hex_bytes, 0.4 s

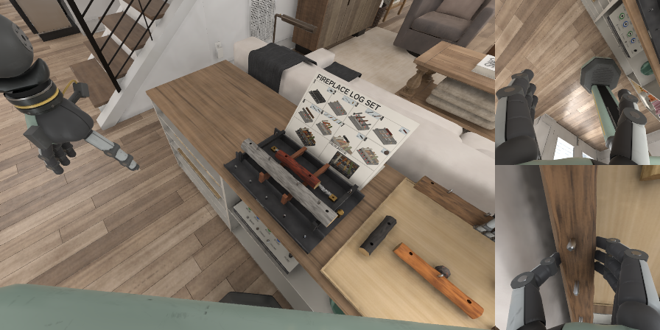R 764 647 253, 9 99 8, -76 12 -64, 47, tips 0 -33 145, 23 32 146, 0 32 147, -23 32 146. L -316 350 274, 0 100 0, 100 0 -8, 126, tips 0 76 145, 23 -74 147, 0 -74 147, -23 -74 147. Base. Camera 733, 0 80 60, 100 0 0

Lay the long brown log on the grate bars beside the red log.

672AC15D480480481CBDB8008008008008008008008008008008008007FC7FD800800800800000800800800800800800800800800800800800800800800
